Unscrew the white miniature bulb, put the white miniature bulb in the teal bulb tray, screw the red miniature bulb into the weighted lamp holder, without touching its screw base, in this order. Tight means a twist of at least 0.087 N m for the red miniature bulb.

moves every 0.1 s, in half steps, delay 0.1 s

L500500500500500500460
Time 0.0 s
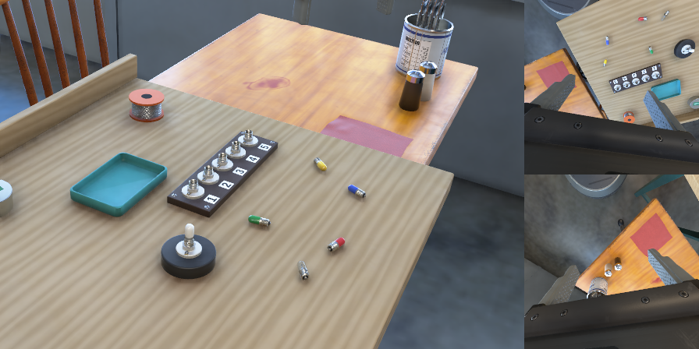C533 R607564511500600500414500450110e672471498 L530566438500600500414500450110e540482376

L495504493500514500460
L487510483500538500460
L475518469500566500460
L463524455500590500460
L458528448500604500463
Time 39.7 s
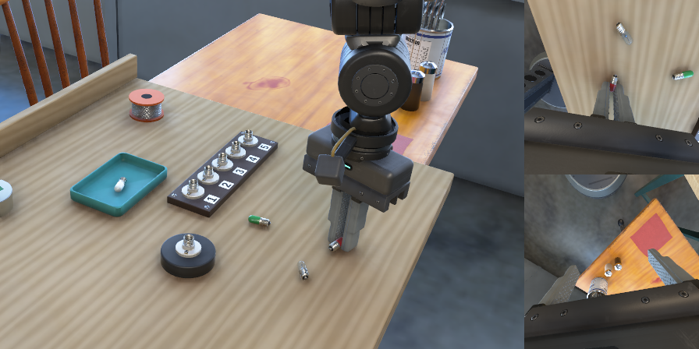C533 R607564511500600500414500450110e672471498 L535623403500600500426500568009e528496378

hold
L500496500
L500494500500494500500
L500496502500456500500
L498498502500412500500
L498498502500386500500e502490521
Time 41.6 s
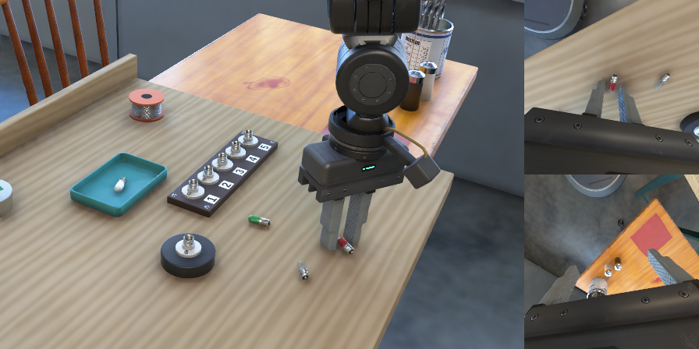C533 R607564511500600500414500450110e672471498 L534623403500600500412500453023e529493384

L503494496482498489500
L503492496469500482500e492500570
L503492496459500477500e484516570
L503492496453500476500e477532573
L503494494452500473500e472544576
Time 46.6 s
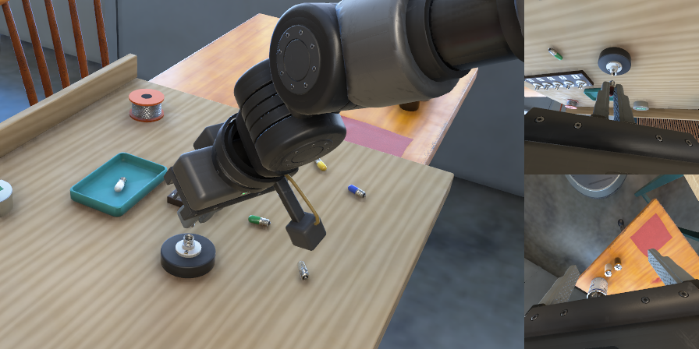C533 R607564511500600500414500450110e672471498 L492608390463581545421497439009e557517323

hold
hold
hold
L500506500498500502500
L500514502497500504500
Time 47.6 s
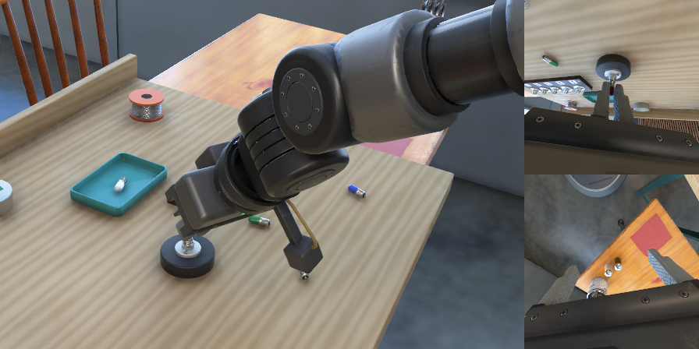C533 R608564511500600500414500450110e672471498 L491612391462580546419495442009e556519323

L500504500500544500500
L498504500500550500500
L498502500498552500500
L498502500498552502500
L498502500498552502500
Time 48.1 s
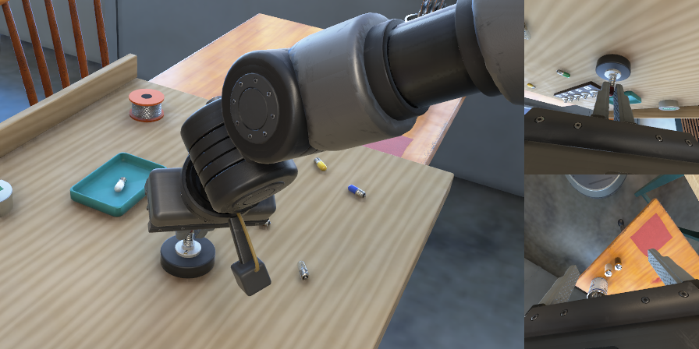C533 R608564511500600500414500450110e672471498 L491612390482580558403495477009e552520325

L498502500500552502500
L498502502500552500500
L498502502500550502500
L498502502498548502500
L498500502498540502500
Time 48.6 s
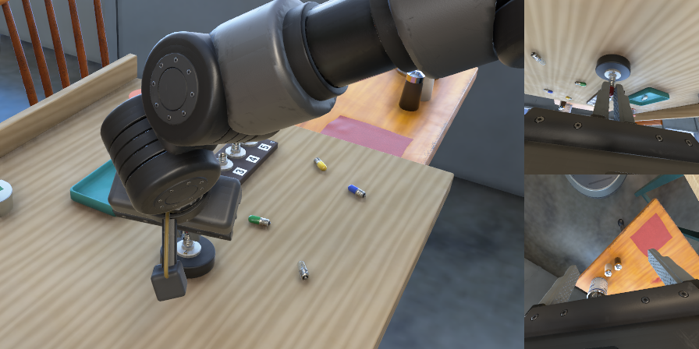C533 R607564511500600500414500450110e672471498 L491612390508579560402495520009e543519333

L500500502500530500511
L500500502500516500500
L500500500500506502500
L500498500
hold
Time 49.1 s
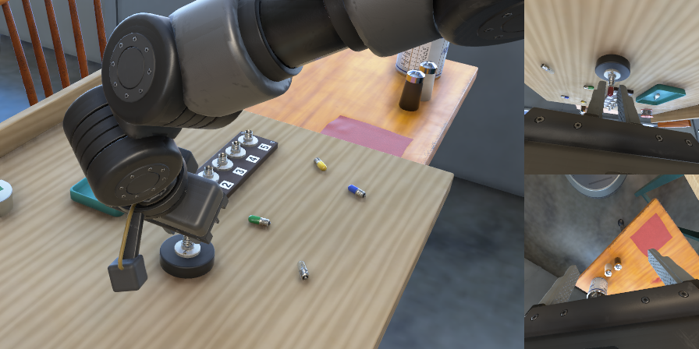C533 R607564511500600500414500450110e672471498 L491612390519580557407495538020e537519340

L500500500500500500500
L500500500
hold
hold
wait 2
L500498500490488498500
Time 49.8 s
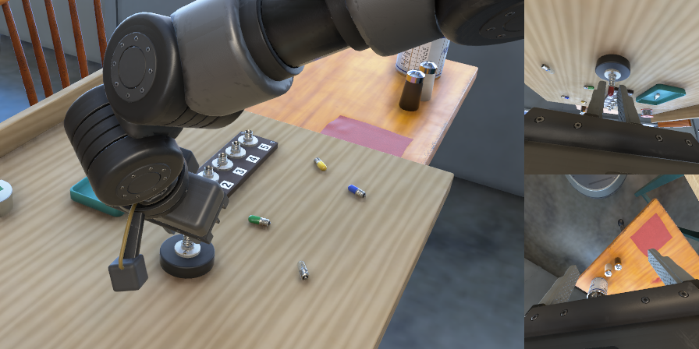C533 R607564511500600500414500450110e672471498 L491612391519580557408495538020e537519340

L502496500478474496500
L504494501466456498500
L504494503459444501500
L502494502455434502500
L502496502456432498500
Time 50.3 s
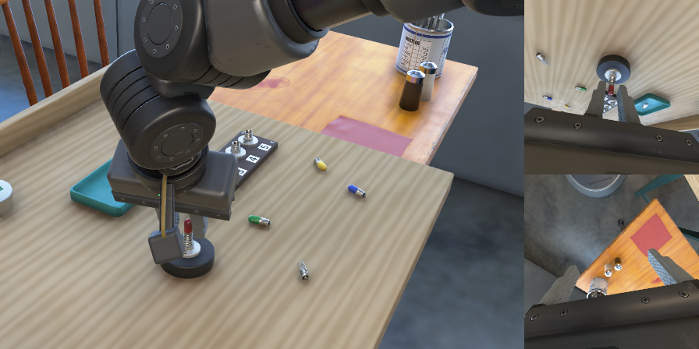C533 R607564511500600500414500450110e672471498 L491611391506590543401501512020e540514339

L500498502455432492500
L500502502455430488500
L499504504464420486500
L502504502474414485500
L502502500486420489500
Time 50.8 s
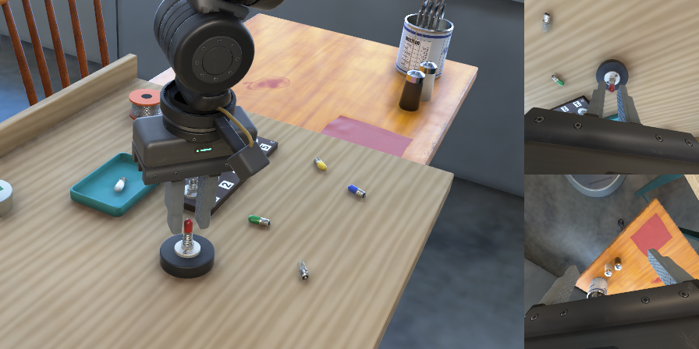C533 R607564511500600500414500450110e672471498 L491611391497600507412500453020e534512348

L502500500495436495500
L500500500500462500500
L500500500500484500500
hold
hold
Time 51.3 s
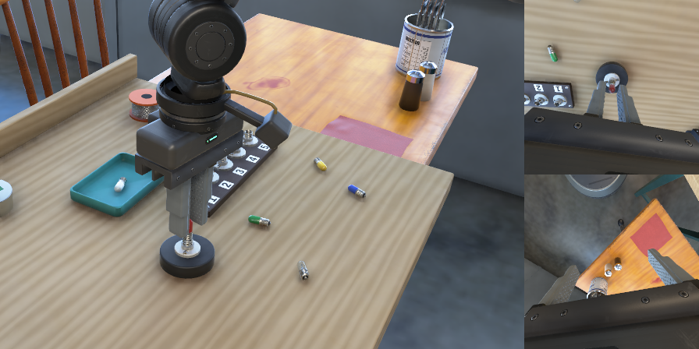C533 R607564511500600500414500450110e672471498 L491611391500600500442500418020e530515351

hold
L500498498
L500498498500500500492
hold
hold
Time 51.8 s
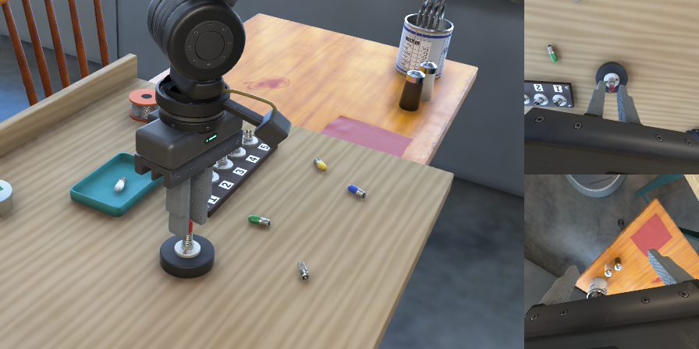C533 R607564511500600500414500450110e672471498 L491611391500600500442500418013e530515351

L502500500500500500495
hold
hold
L500500500500508500500
L500502500500544500497
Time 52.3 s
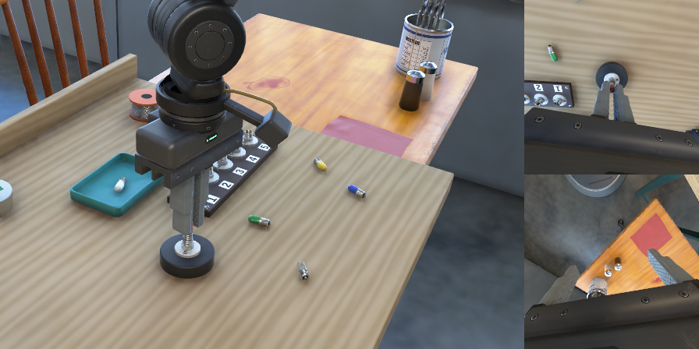C533 R607564511500600500414500450110e672471498 L491611391500600500442500418008e530515351

L500502500500586500500
L502504500500610500500e502476514
L500506500500616500500
L500506500500616500500
L500506500500618500500
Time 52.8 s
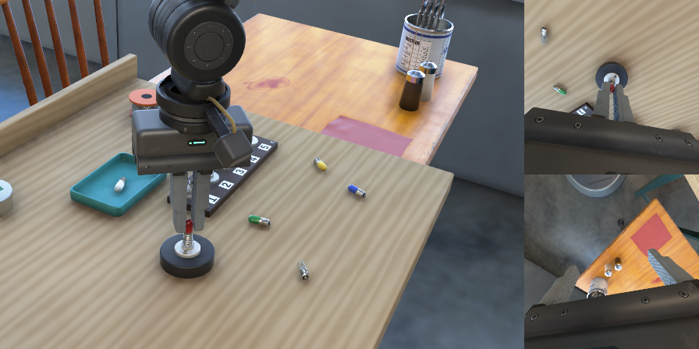C533 R608564511500600500414500450110e672471498 L491611391500600501402500482008e531511353

L500506500498616500500
L500504500498616502500
L500504500500616502500
L500504500500618500500
L500504500500616500500e500476524
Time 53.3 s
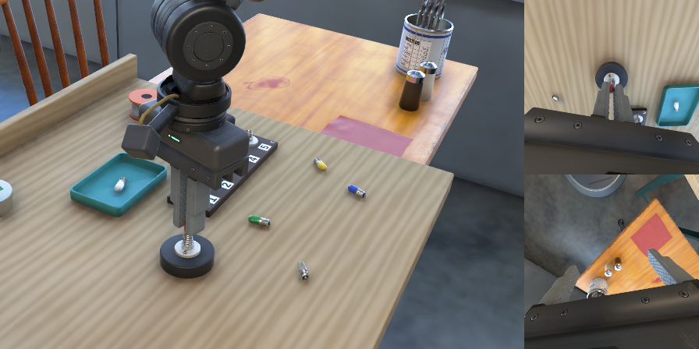C533 R608564511500600500414500450110e672471498 L491611391500600500431499573008e531506357

L500504500500618500500
L500504500500618500500
L500504500500616500500
L500504500500616500500
L500504500500616500500
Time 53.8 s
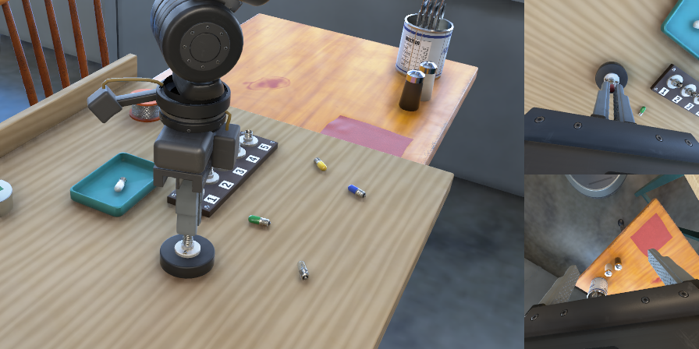C533 R608564511500600500414500450110e672471498 L491612391500600500524500597009e531501363

L500504502500616500500
L500504502500618500500
L500504502500618500500
L500504502500618500500e500482533
L500504502500616500500
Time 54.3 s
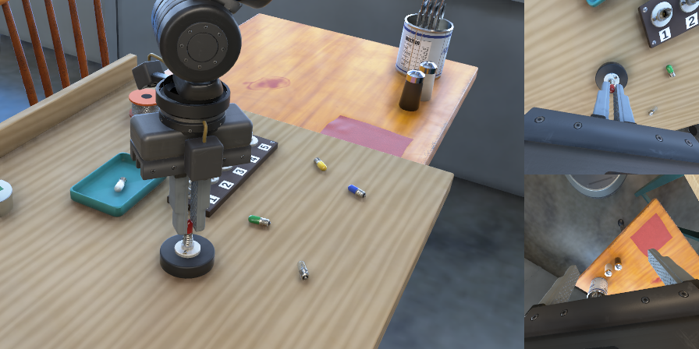C533 R608564511500600500414500450110e672471498 L491612391500600500595500532009e531496369

L500504502500618500500
L500504502500616500500
L500504502500616500500
L502502502500614500500
L502500502500610500511
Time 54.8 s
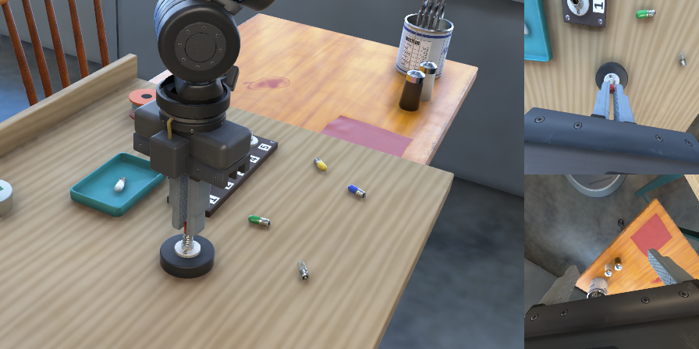C533 R608564511500600500414500450110e672471498 L491612391500600500579500438009e531492377

L500500502500574500500
hold
L500500498500506500500
hold
hold
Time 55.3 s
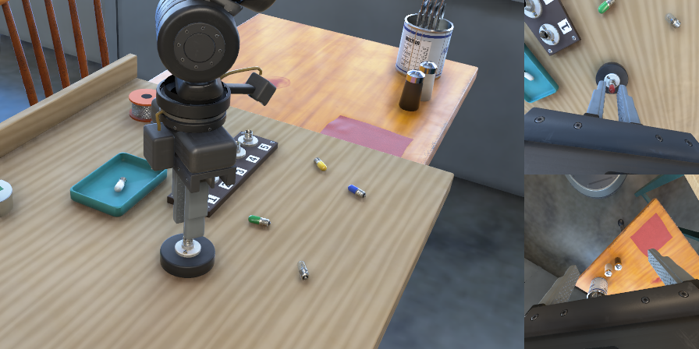C533 R607564511500600500414500450110e672471498 L491612391500600500546500411020e531491381

hold
L500500502500454500500e499502494
L500498500500408500500
L500498500500384500500
L500500500500382500500
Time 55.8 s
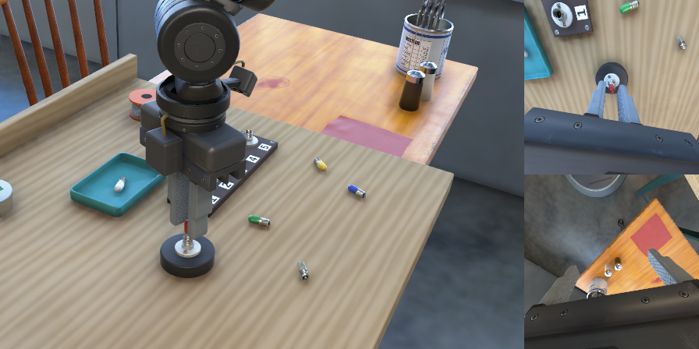C533 R607564511500600500414500450110e672471498 L491612391500600500576500435020e531492379

L500500500500380500500
L500500500500380500500
L502500500502382500500
L502500500500380500500
L502500500500382500500e500514476
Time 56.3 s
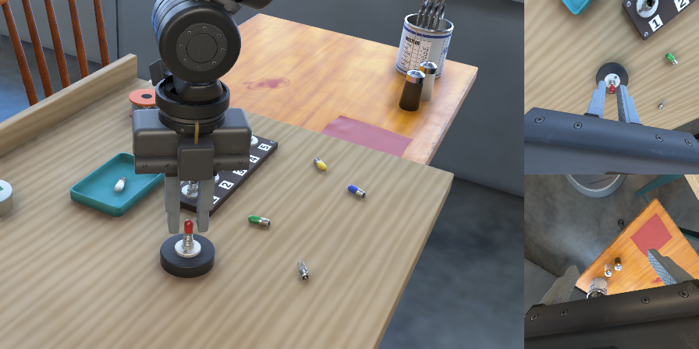C533 R607564511500600500414500450110e672471498 L491612391500600500595500530020e531495370

L500498500500380500500
L500500500500380500500
L500500500500380500500
L500500500500380500500
L500498500500380500500
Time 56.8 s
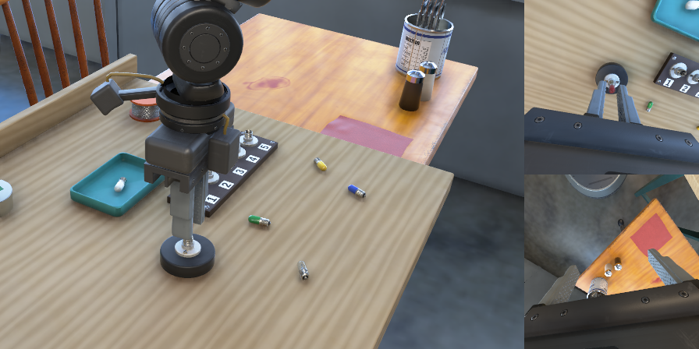C533 R607564511500600500414500450110e672471498 L491612391500600500524500597020e531500364

L500500500500382500500
L500500500500382500500
L502500500500382498500
L502498500500380498500e499518484
L500500500500382500500
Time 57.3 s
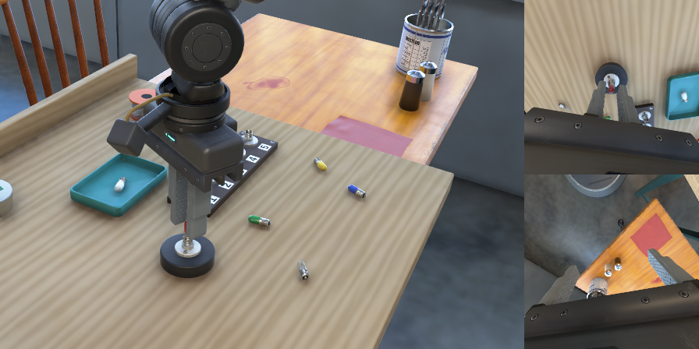C533 R607564511500600500414500450110e672471498 L491612391500600501429500571020e531506357

L500500500500382500500
L500500500500382500500
L502500498500382498500
L502500500500380498500
L500500500500382500500
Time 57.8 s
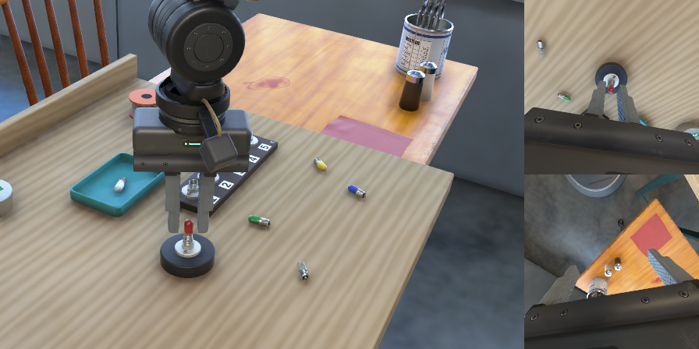C533 R607564511500600500414500450110e672471498 L491612391500600501403500477020e531511353

L500498500500382500500
L500498500500382500500e499516492
L502500500500380498500
L500500500500386500500
L500500500500426500500
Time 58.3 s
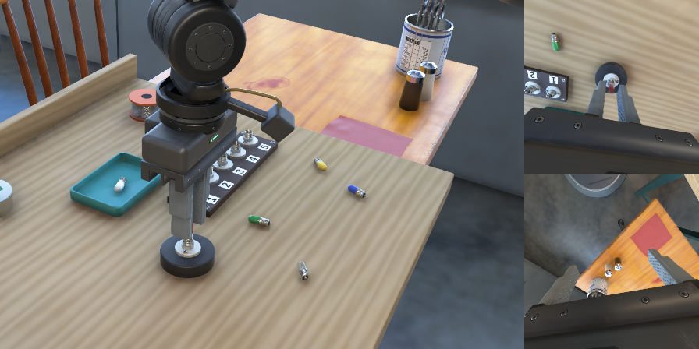C533 R607564511500600500414500450110e672472498 L491611391500600500468500405020e530516350

L500500500500470500500
hold
L502498500500500500492
hold
hold
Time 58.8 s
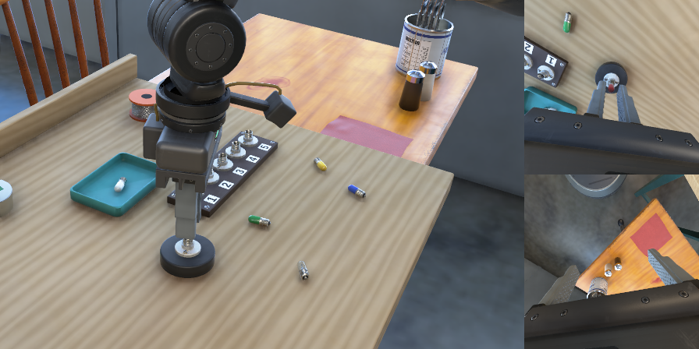C533 R607564511500600500414500450110e672472498 L491611391500600500491500400016e530518349

L500500500500500500496
hold
L500500500500500500497
hold
L500500500500500500497
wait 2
L500502500500546500500
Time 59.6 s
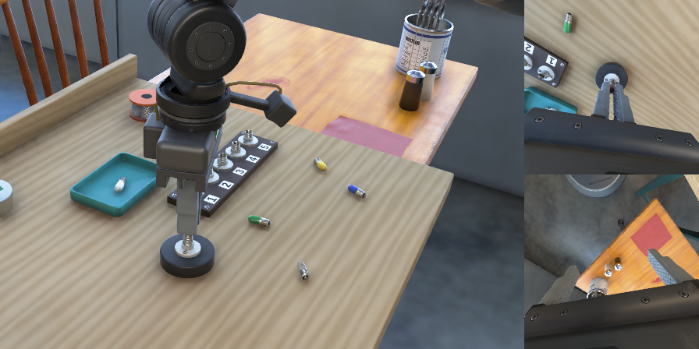C533 R607564511500600500414500450110e672472498 L491611391500600500491500400008e530518349

L500504500500592500500
L500506500500618500500
L500506500500618500500
L500506500500620500500
L500506500500622500500e501474516
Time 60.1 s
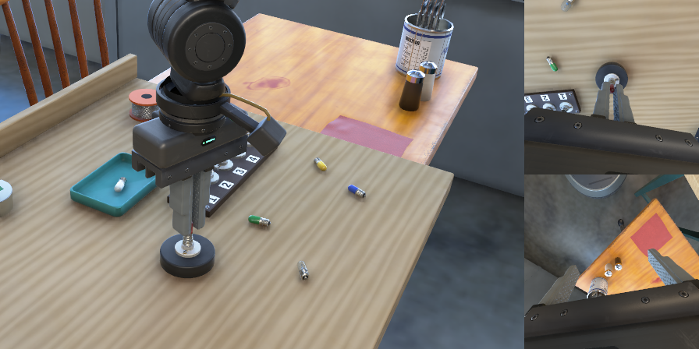C533 R608564511500600500414500450110e672471498 L491611391500600501423500437008e530515351

L500506500500620502500
L500506500500620502500
L500506500498620500500
L500506500498620500500
L500506500500620500500
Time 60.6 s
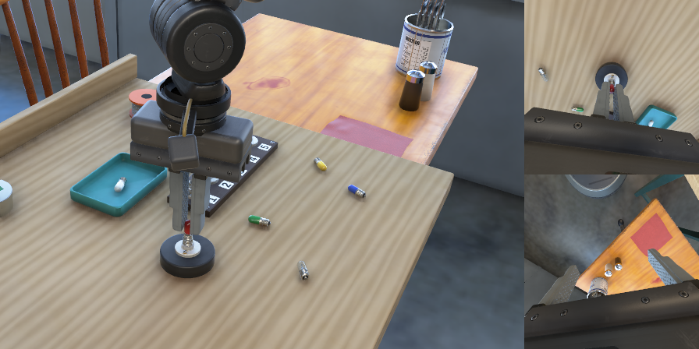C533 R608564511500600500414500450110e672471498 L491612391500600500406500534008e531509355

L500506500500620500500
L500506500500622500500
L500506500500620500500
L500506500500620500500e499476526
L500506500500622500500
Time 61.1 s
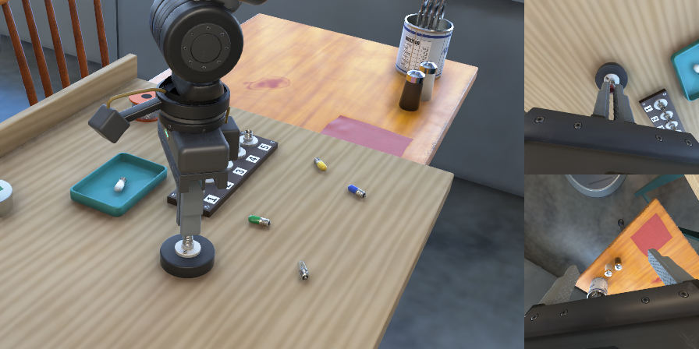C533 R608564511500600500414500450110e672471498 L491612391500600500480500598008e531504359

L500506500500622500500
L500506500500620500500
L500506500500618500500
L500506500500618500500
L500504500500620500500
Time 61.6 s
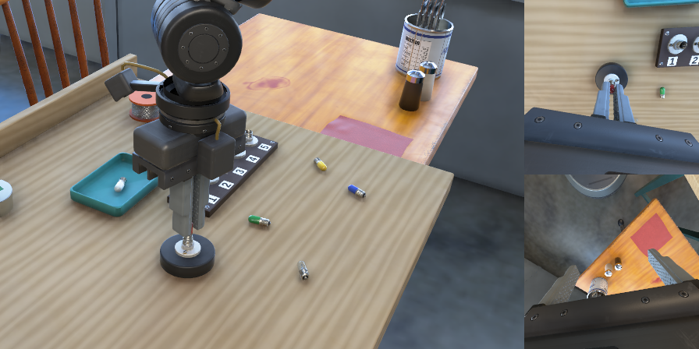C533 R608564511500600500414500450110e672471498 L491612391500600500573500568008e531498366

L500504500500622500500
L500504500500622500500e500482536
L500504500500620500500
L500504500500618500500
L500504500500618500500
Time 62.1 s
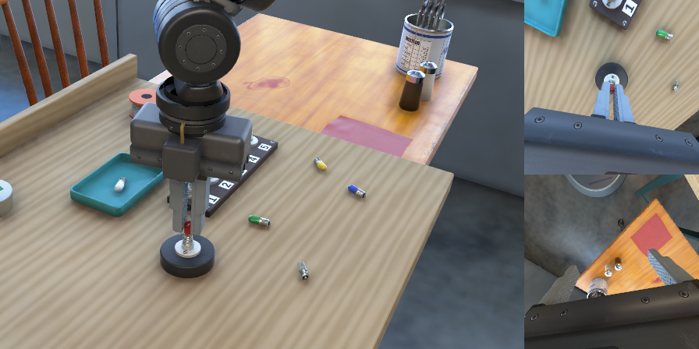C533 R608564511500600500414500450110e672471498 L491612391500600500596500472008e531494374

L500502500500622500500
L500500500500614500511
L500500500500574500500
hold
L500500500500506502500
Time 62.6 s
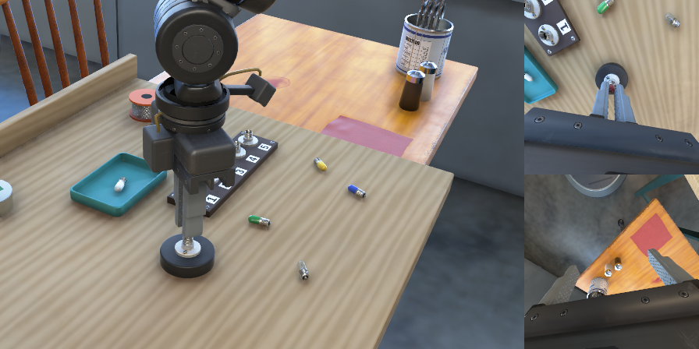C533 R607564511500600500414500450110e672471498 L491612391500600500544500410018e531491381

hold
hold
hold
L500500500500454500500
L500500500500408500500
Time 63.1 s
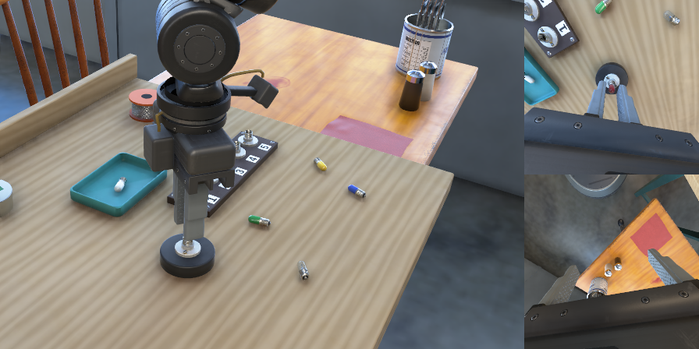C533 R607564511500600500414500450110e672471498 L491612391500600500545500411019e531491381

L500500500500382500500
L500498500500378500500
L502500500500378498500
L502500500500380500500e501512472
L502500500500380500500
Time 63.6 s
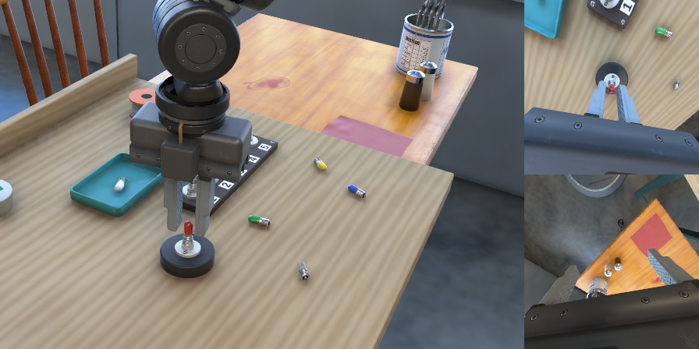C533 R607564511500600500414500450110e672471498 L491612391500600500599500489019e531494374

L500498500500380500500
L500500500500380500500
L500500500500380500500
L500500500500378500500
L500498500500380500500
